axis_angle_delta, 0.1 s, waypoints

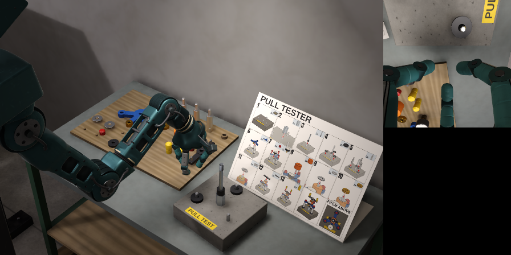R 544 -152 141, 1 1 -100, -72 70 0, 35, tips 0 -28 151, 21 12 151, -21 12 150. Base. Camera -562 -813 1271, 68 40 -61, 50 -87 -1

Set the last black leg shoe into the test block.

position: 1.8 2.8 0.8; rotation: 0.06 -0.04 1.00 3.4; gripper: 5.1; thumb: 0.0 -0.6 0.2; index: 0.8 0.5 0.2; middle: -0.9 0.5 0.2
base: 0.0 0.0 0.0
